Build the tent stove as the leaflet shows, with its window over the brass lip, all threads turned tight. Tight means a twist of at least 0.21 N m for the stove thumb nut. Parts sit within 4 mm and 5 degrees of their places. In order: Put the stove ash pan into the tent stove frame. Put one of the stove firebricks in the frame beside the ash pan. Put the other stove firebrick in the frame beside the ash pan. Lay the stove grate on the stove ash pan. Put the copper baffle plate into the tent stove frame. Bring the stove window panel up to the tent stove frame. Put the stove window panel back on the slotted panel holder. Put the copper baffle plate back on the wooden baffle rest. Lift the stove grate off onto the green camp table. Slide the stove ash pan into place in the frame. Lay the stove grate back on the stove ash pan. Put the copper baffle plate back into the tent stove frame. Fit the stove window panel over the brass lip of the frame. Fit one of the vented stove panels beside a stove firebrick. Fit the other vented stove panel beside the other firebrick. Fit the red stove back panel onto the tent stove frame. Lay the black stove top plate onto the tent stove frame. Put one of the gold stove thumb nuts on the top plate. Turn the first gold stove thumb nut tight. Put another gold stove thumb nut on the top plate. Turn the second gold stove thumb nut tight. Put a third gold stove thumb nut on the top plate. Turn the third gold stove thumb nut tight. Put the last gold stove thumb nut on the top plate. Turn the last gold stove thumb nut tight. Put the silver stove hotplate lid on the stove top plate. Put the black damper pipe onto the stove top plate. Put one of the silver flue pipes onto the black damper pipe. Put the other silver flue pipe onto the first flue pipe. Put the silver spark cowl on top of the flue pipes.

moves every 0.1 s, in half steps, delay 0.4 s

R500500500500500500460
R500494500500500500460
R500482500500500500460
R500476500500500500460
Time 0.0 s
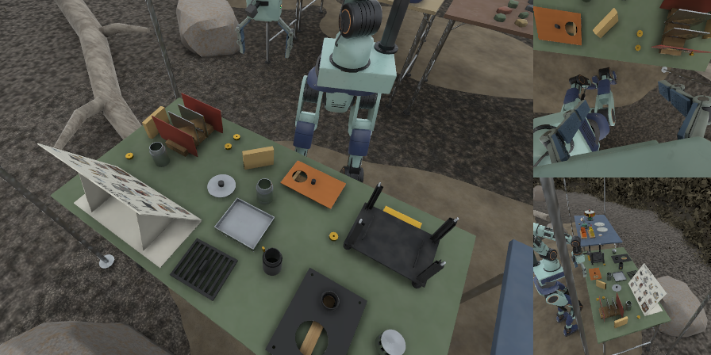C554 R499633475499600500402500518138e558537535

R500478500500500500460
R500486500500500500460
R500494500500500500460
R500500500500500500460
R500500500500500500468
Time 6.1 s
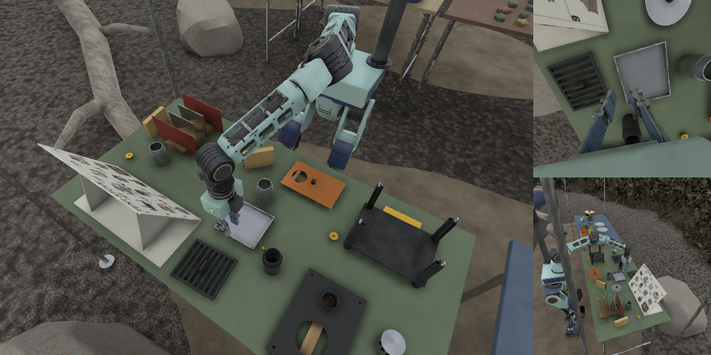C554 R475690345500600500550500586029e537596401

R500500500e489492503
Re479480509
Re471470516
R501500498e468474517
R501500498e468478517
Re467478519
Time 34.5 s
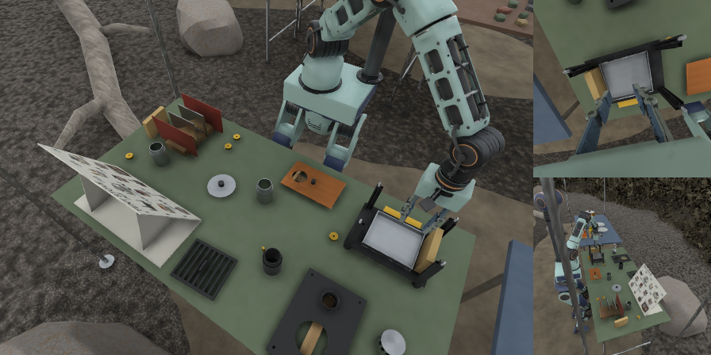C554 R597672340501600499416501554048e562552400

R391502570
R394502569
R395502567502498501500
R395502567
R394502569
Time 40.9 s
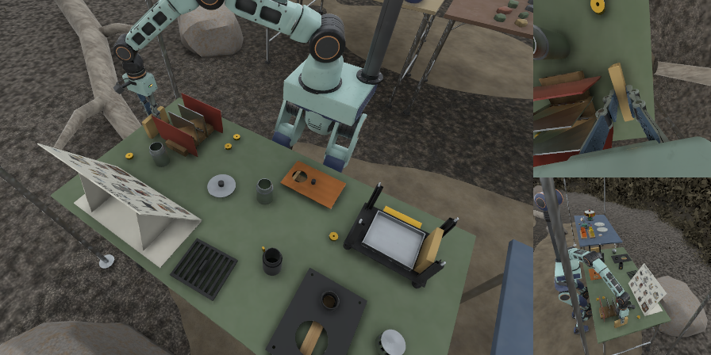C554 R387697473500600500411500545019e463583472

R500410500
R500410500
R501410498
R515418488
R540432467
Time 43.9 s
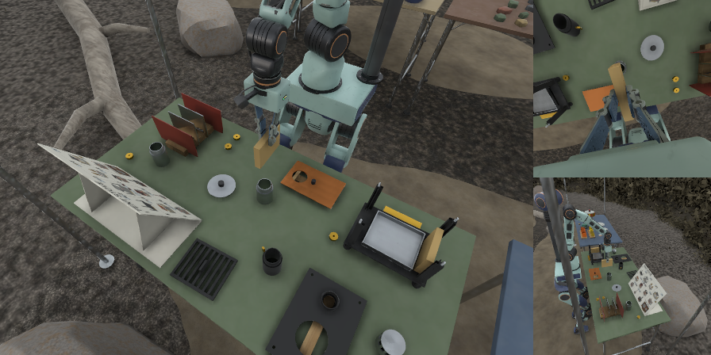C554 R504646390499600500414499551019e539526453

R615492443
R615494443499502497500
R620494443
R616494446
R613494448498502499500
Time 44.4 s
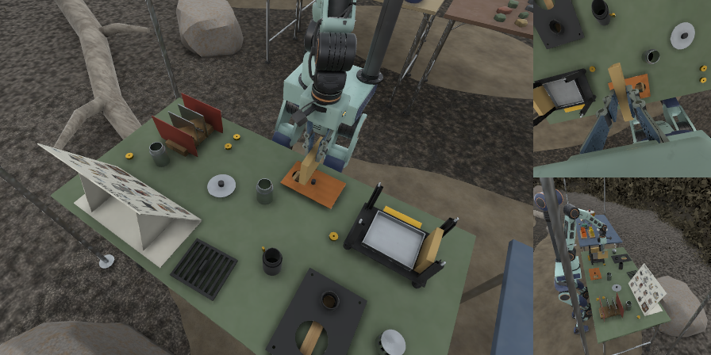C554 R536644373499600500415499552019e540527446

R599506453
R573528464
R543540477
R516538490
R503526499
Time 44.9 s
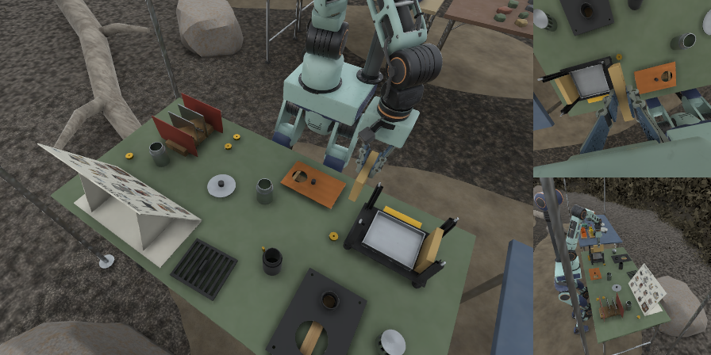C554 R567643358499600500415499553019e539531430

R499512502
hold
hold
hold
hold
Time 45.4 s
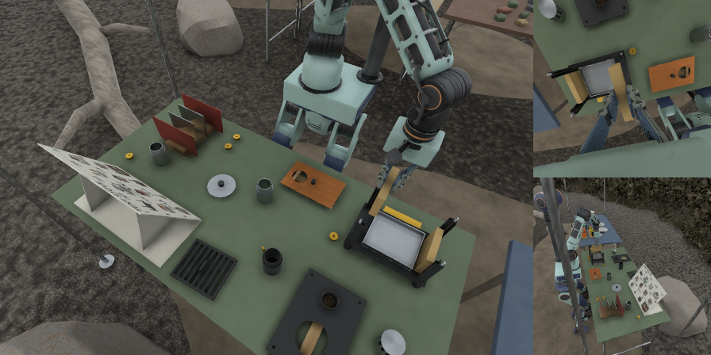C554 R579651353500600500416500554019e541537419

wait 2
R498508499501500503500
R496518500
R496524498499500502500
R497524501
R500524500
R502526501e495512484
R500530500
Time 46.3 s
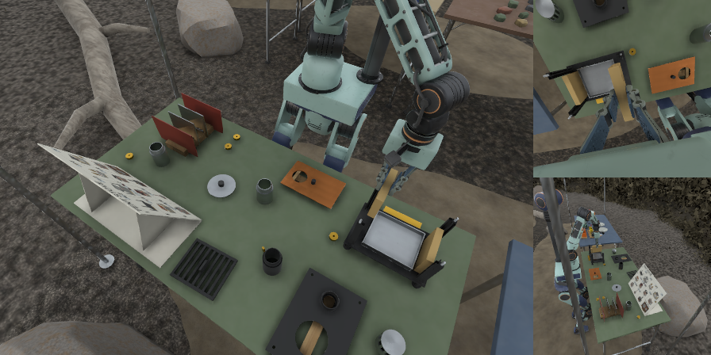C554 R578653353498600500416499553019e542537417

R499538502
R500552500
R500566500
R500576500
R500574500
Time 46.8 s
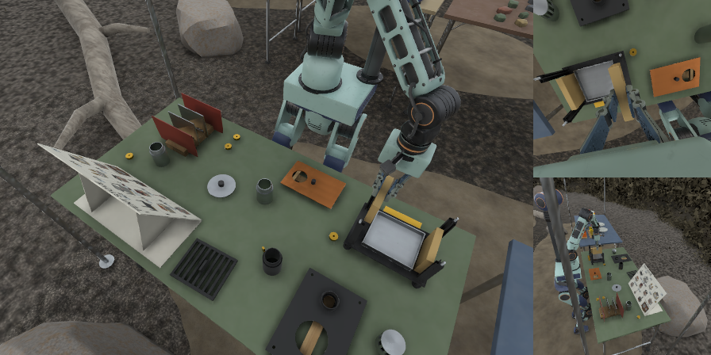C554 R578661353498600499416499554019e541540414

R500566500
R499552502
R499536502
R500524500
R500512500
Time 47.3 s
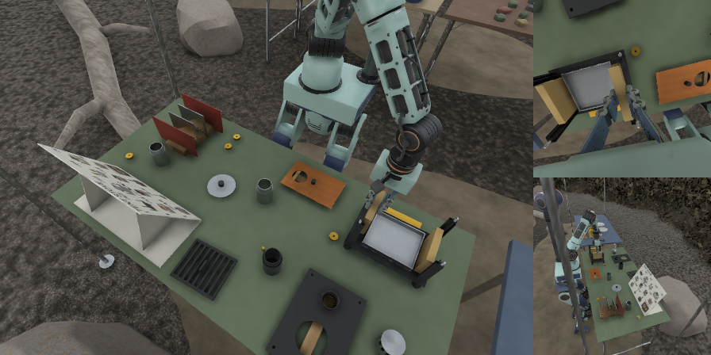C554 R578679353498600500415499553019e543547404

hold
hold
R500502500500502500517
hold
hold
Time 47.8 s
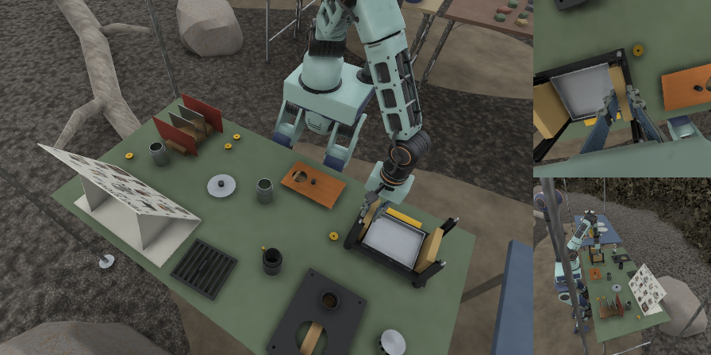C554 R578688353498600499415499553019e545552399

hold
hold
hold
R500490500
R500474500e490490511
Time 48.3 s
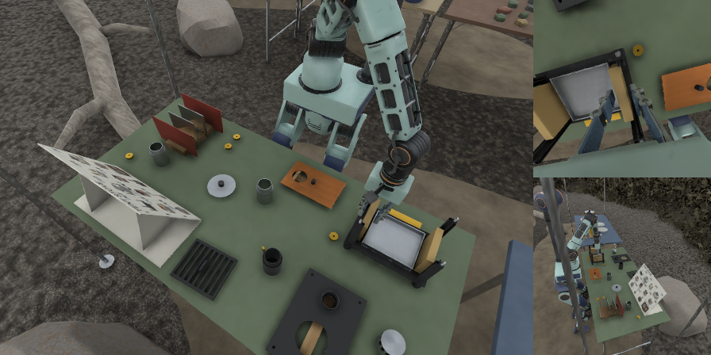C554 R578688353498600499416499554036e545552399

R498452499
R495432497
R480422494500498500500
R454424489
R424436481
R400456475
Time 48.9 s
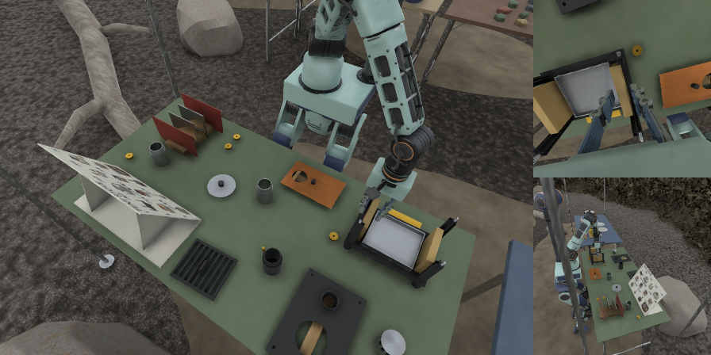C554 R578683353498600499416499554036e543549402

R384482471503498499500
R377510472
R378530470500498500500e438526488
R380536471500498500500
R382538472500498500500
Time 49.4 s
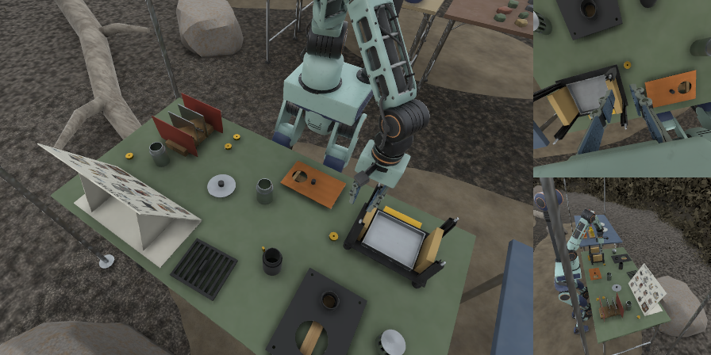C554 R562665349498600499416499554036e535541413

R382538472498498499500
R379540473498498499500
R377540472499498502500
R378540470499498502500
R381538469497496501500
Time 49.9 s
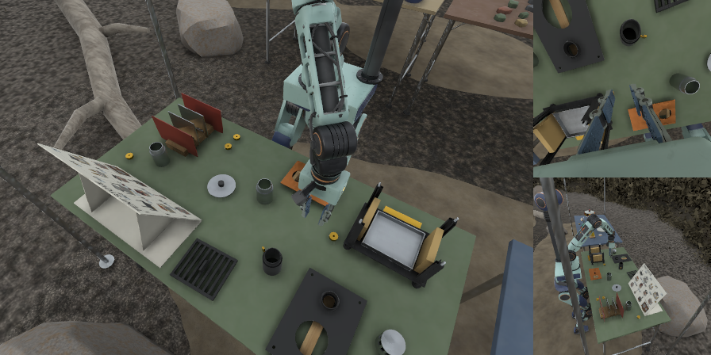C554 R529671341499600500414499552036e518549410

R377538472e438568488
R380538471500498500500e443574488
R382538472
R382540470497498501500
R392536473497498501500
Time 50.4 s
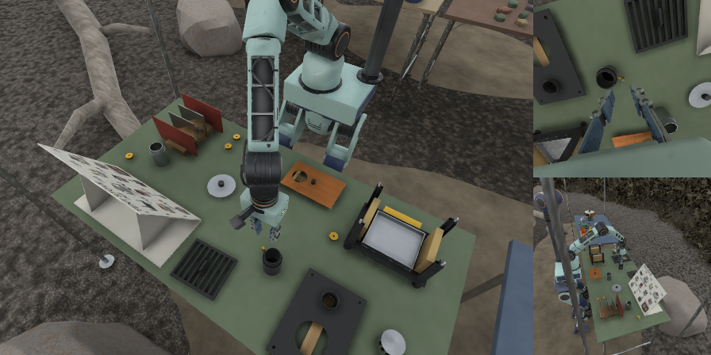C554 R496682333500600500413500549036e503563405

R410528478
R435522482
R456516486
R473508491
hold
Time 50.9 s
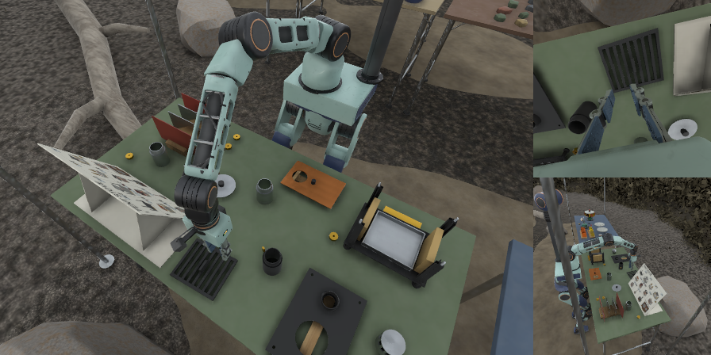C554 R464692326501600501412500548036e490585401

R498500499
hold
hold
hold
R497514494500498500500
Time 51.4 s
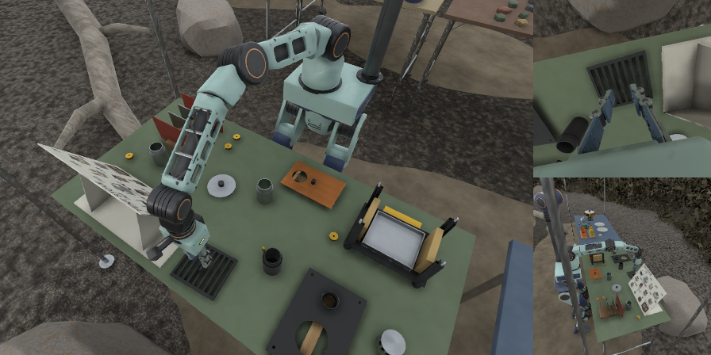C554 R453696323500600500412500548036e488597398

R495532488
R495548488498498499500
R497554492
R499548497
R500536500
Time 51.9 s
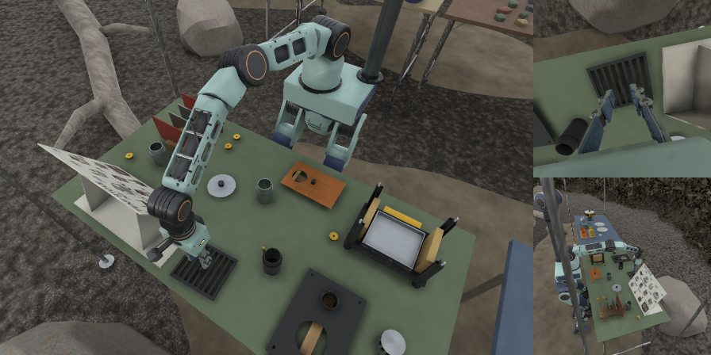C554 R453698322500600500412500547036e489598397

R500518500
hold
hold
hold
R499500502500500500464
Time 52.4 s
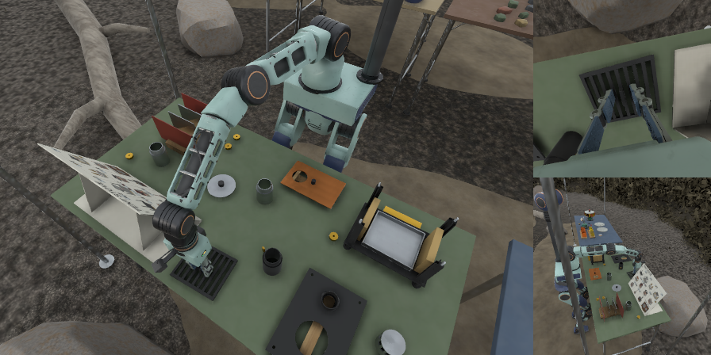C554 R452709321500600500411500546036e489608395

hold
hold
hold
hold
hold
R500490500
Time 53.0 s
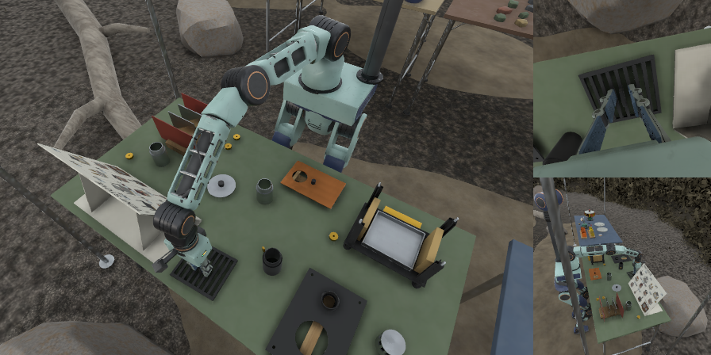C554 R452710321500600499411500546024e489609395

R503472499
R510448498
R523426499
R548410498502502501500
R573402498e519404516
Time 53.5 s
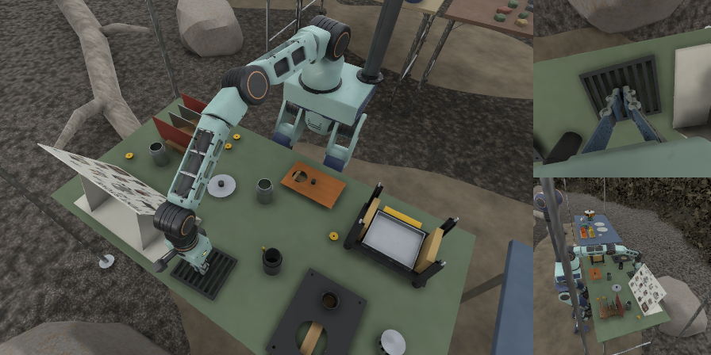C554 R452709321500600500411500546007e489608395

R596410498
R606424499501502498500
R619438497501504498500
R622452496
R626460496501502498500
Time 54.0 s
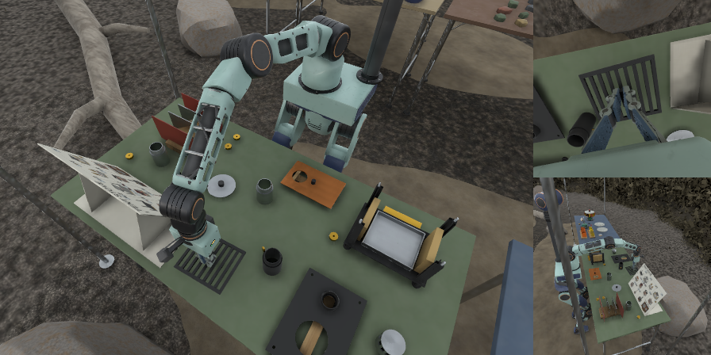C554 R462690321499600500412500547007e491589398

R625464498501504498500
R628464497501504498500
R625464498e550468495
R628462497501502498500e550472495
R628462497e554476492
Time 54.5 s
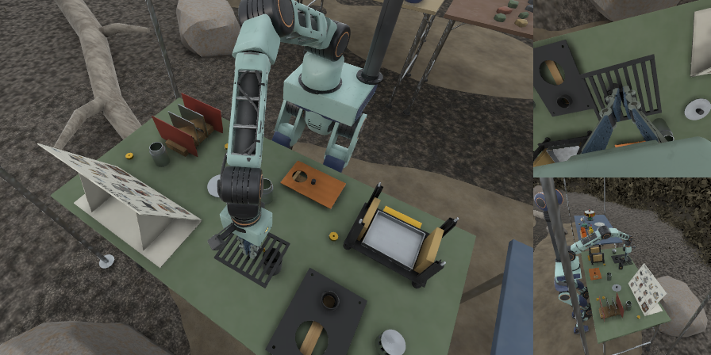C554 R493675320499600499413500549007e504569400

R625464498500504500500e557478491
R624464497
R610468497501502498500
R591472498
R571478499
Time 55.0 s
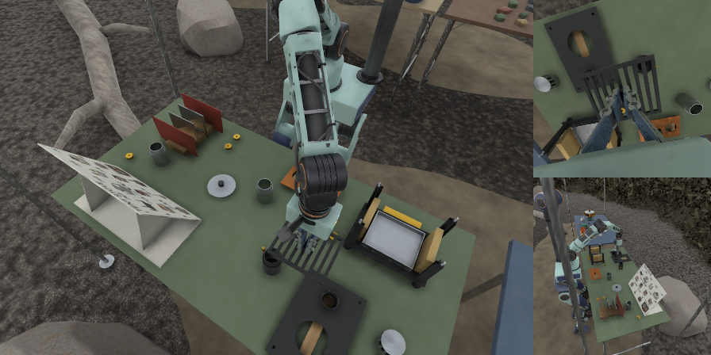C554 R528666319500600499414500552007e518559399

R548482498500500500500
R528490499
R512494499
hold
hold
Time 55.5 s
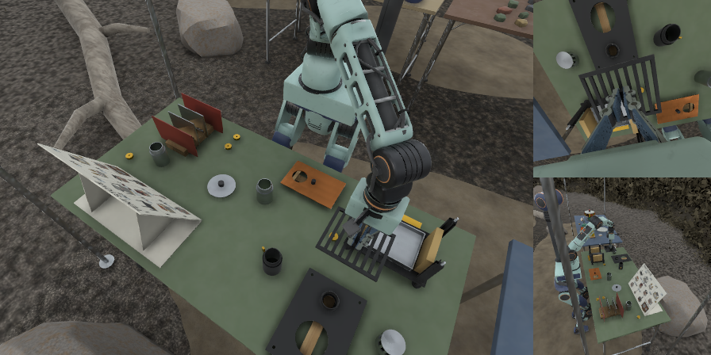C554 R556659319500600500416500554007e532556397

hold
B499500500
B492504500
B481510500
B468516500
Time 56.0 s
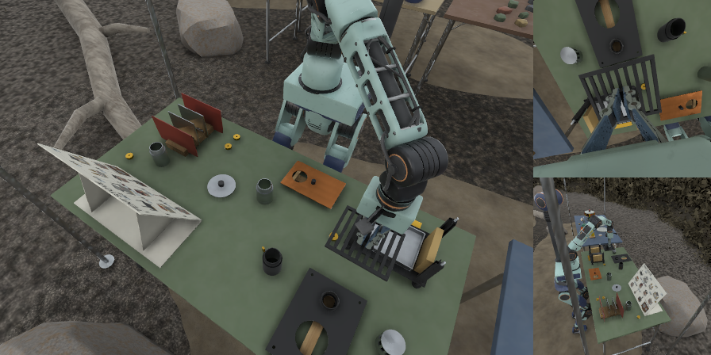C554 R559658318500600500416500554007e534556396

R504496502 B457522500
B451525500
B448526499
B449526499
B455523500
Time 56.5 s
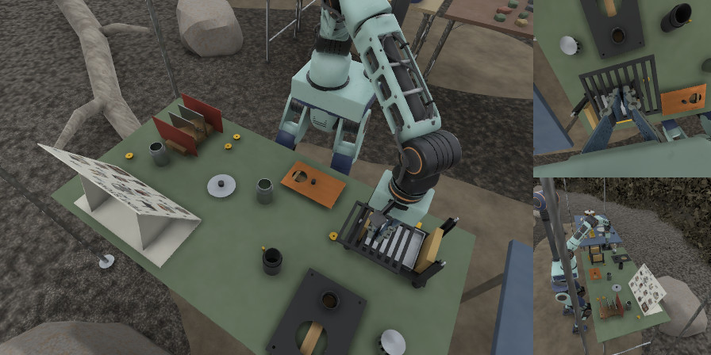C554 R569658324500600500416500554007e541556401

B464518500
B475512500
B489506500
hold
hold
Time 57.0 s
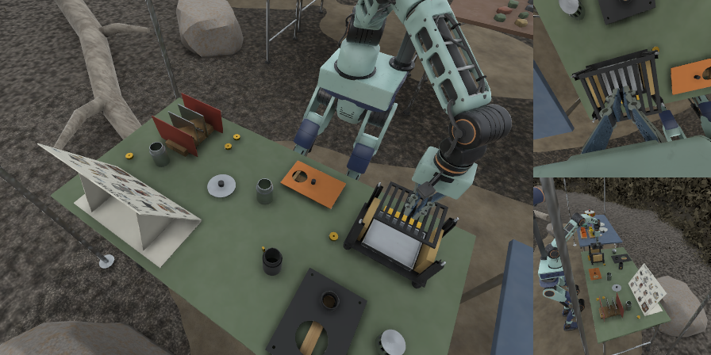C554 R594658339500600499416500554007e566556416

hold
hold
hold
hold
R500514500
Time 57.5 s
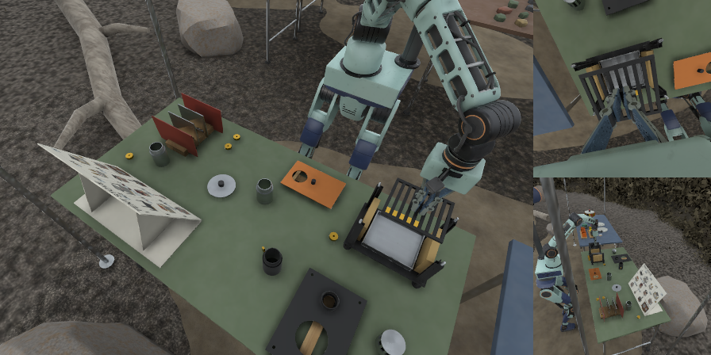C554 R598658341500600500416500554007e573556419

R500534500
R496552498
R494556495
R496550495
R498536499
R502516501
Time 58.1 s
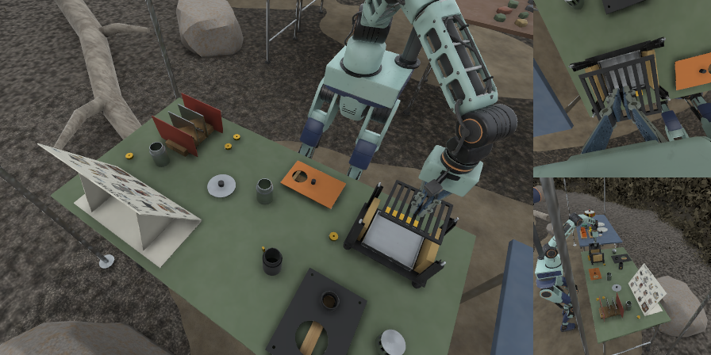C554 R598662341500600500416500554007e573558418

hold
hold
hold
hold
hold
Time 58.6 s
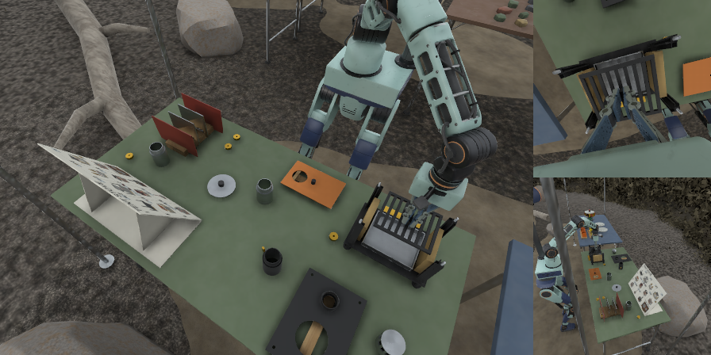C554 R598674340500600500416500554007e573563414

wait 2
R496500500
R493506501498502499500
R495514502
R499518502
R499520502
R500520500
R500522500
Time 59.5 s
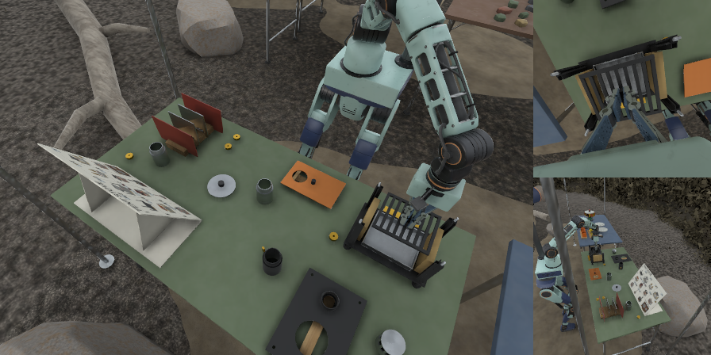C554 R597675340500600499416501554007e572563414

R500526500
R500536500
R500548500
R499550502
R500540500e494526486
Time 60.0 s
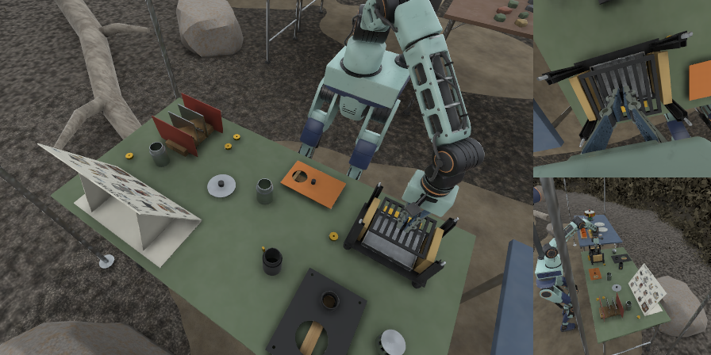C554 R597682340500600499416501554007e572566412

R502528501
R500520500
R499508502
hold
hold
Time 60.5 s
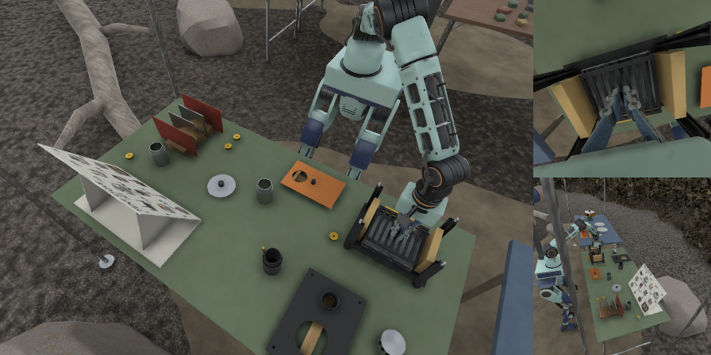C554 R596694340500600499416501554007e572572408

R499504502500500500536
hold
hold
hold
hold
hold
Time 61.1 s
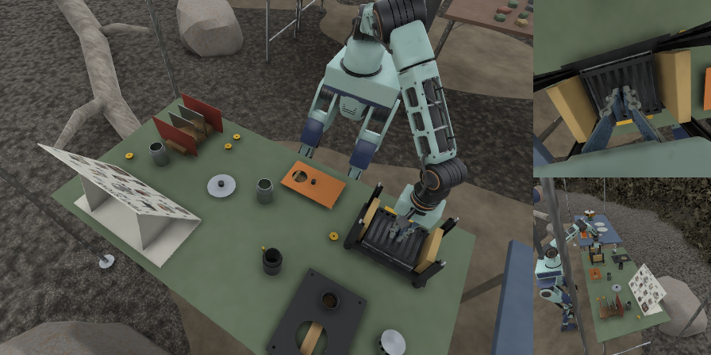C554 R596696340500600499416501554010e572574407

R500492500
R500476500
R500454500
R499436502
R490428511500496500500
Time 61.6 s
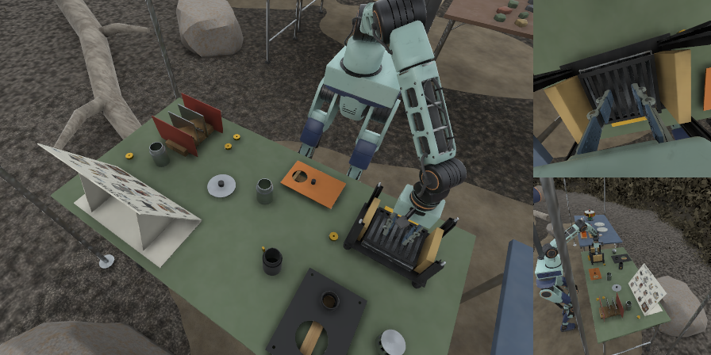C554 R596696340500600499416501554044e572574407

R476426524500490500500
R459432544501484498500
R442440564502474501500
R431446577502468501500
R427448579502466501500e451444581
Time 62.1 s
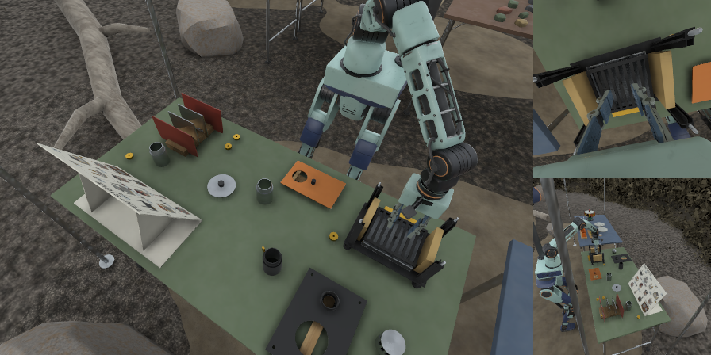C554 R596683341500600498415501553044e571566412

R428460578500462500500
R433482573503454499500
R435512572503450499500
R434544571502456501500
R432564575502458501500
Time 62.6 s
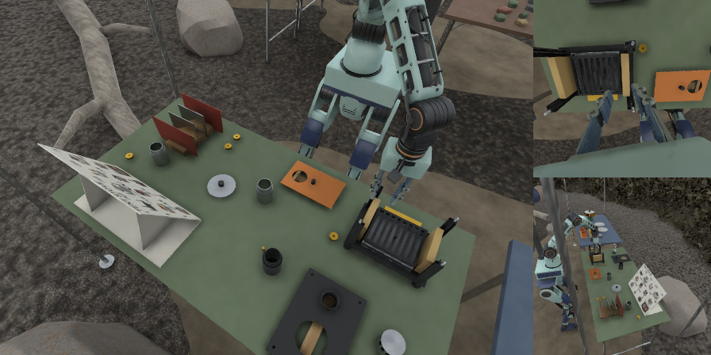C554 R580667358500600498405500532044e561549431

R433570573502458501500
R436572571500460500500
R440568568500464500500
R446560560500470500500e454522514
R455550548500476500500e460522511
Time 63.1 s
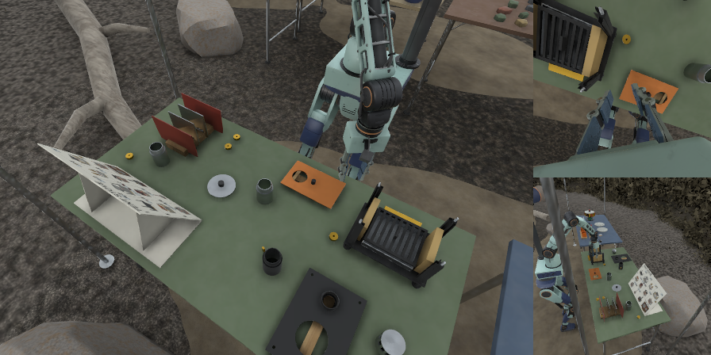C554 R561672378500600499400500490044e550545444

R465540538499484502500e474516507
R477526526501490503500e485510503
R485514515502494501500e493506501
R495506506e498502499
hold
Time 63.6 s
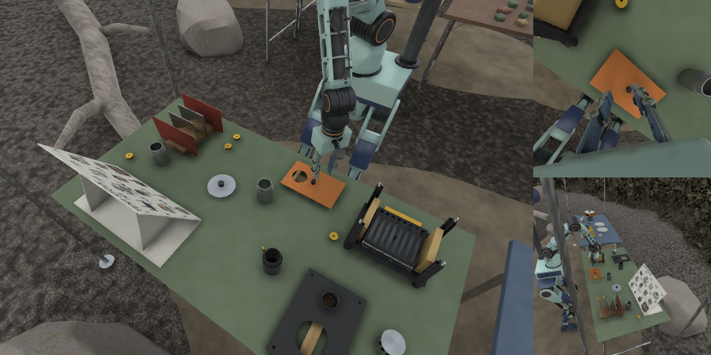C554 R546690395501600500408500460044e537550448

hold
hold
hold
R498516499
R497532496
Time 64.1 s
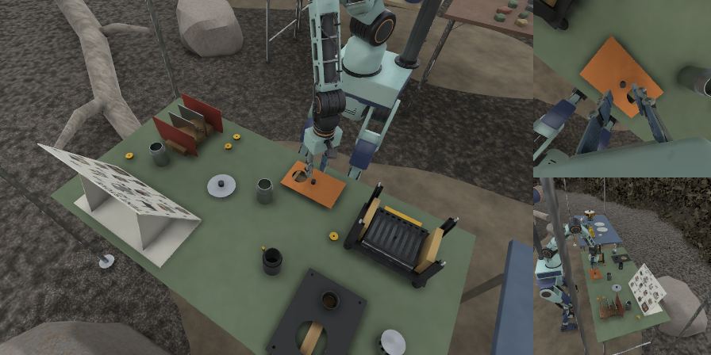C554 R542694399500600500411500455044e535552448

R497546496
R498552499
R499546502499500502500
R500532500
R500516500
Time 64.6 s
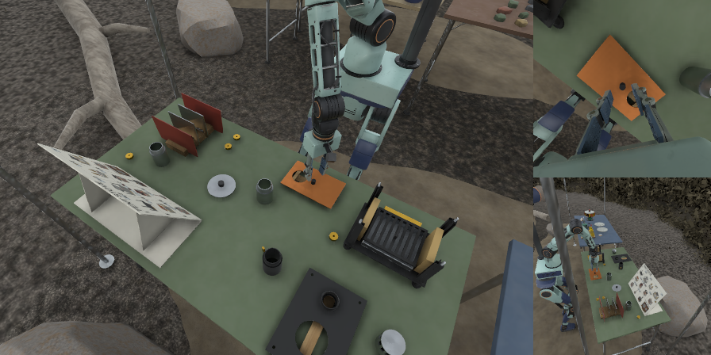C554 R542698399500600500411500455044e534554446

hold
hold
hold
R501500498500500500463
hold
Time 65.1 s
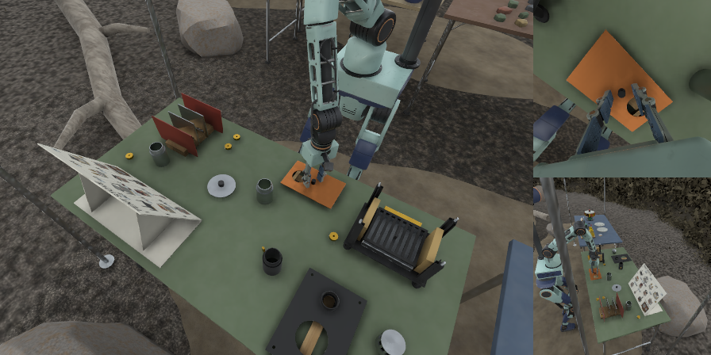C554 R542707399500600500411500455044e534560439

hold
hold
hold
hold
R500490500
R500474500
